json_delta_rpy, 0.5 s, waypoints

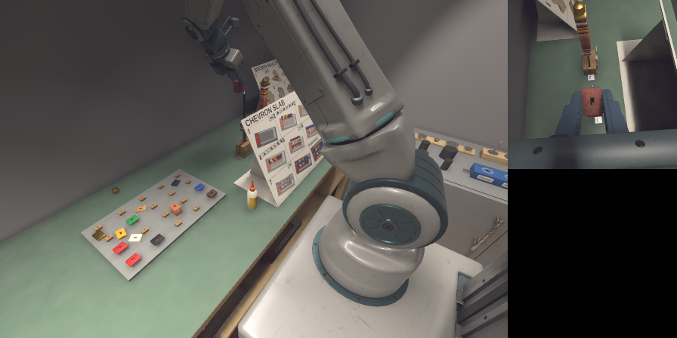R 597 -304 318, 0 -62 -79, -100 1 -1, 22. Base. Camera 82 300 562, 46 -63 -62, -80 -60 1

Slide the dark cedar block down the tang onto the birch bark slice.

{"arm": {"position": {"x": -1.1, "y": -28.6, "z": -5.4}, "grip": 0.11}}
